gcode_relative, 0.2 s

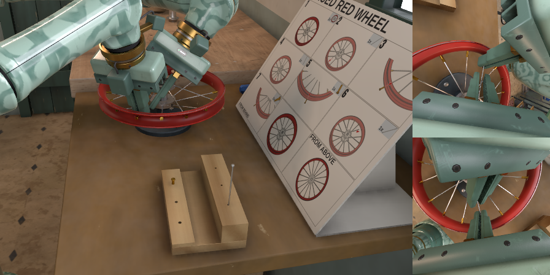R 541 130 75, 3 34 -94, 100 -7 0, 3. L 543 168 79, -47 -40 -79, -85 -5 53, 10. Base. Camera 806 -490 406, -19 84 -50, 97 24 3

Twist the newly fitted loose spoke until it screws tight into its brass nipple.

T1 G91 G1 X0.0 Y0.0 Z0.0 A0.0 B0.0 C0.0 S0.0
T2 G91 G1 X0.3 Y-1.1 Z0.7 A0.7 B7.9 C2.0 S10.3
